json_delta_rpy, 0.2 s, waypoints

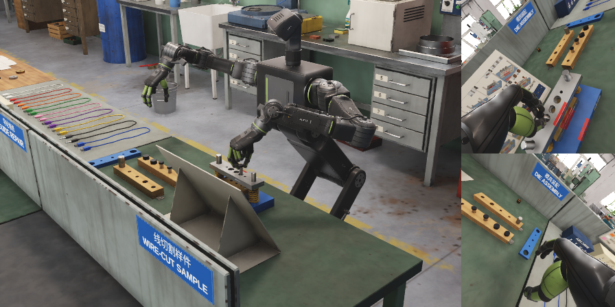R 435 -391 212, 0 1 -100, 100 -1 0, 68, tips 15 5 124, 24 88 126, 6 88 125, -10 41 66, -21 40 59. L 498 225 148, 1 -1 -100, -86 51 -2, 9, tips 15 -35 124, 24 -59 125, 6 -59 125, -10 -43 56, -22 -42 51. Base. Camera 1590 1516 939, -58 -71 -41, -77 64 -3

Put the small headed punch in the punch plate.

{"right": {"position": {"x": 0.1, "y": -0.2, "z": -0.1}, "thumb": {"thumb_x": -0.1, "thumb_y": 0.2, "thumb_z": 0.0}, "index": {"index_x": 0.0, "index_y": -0.1, "index_z": 0.0}, "middle": {"middle_x": 0.0, "middle_y": 0.9, "middle_z": 0.5}, "ring": {"ring_x": -0.1, "ring_y": 0.2, "ring_z": -0.2}, "little": {"little_x": -0.4, "little_y": 0.1, "little_z": -0.6}}, "left": {"position": {"x": 0.0, "y": -0.7, "z": -4.8}, "rotation": {"roll": 0.0, "pitch": -0.1, "yaw": 0.0}, "grip": 0.00, "thumb": {"thumb_x": 0.5, "thumb_y": -10.8, "thumb_z": -3.2}, "index": {"index_x": -1.1, "index_y": 5.8, "index_z": -1.9}, "middle": {"middle_x": -0.1, "middle_y": 5.0, "middle_z": -2.1}, "ring": {"ring_x": -0.1, "ring_y": -0.2, "ring_z": -0.1}, "little": {"little_x": 0.4, "little_y": 0.0, "little_z": -0.1}}, "base": {"forward": 0.2, "left": 0.2, "turn_left": 0.0}}
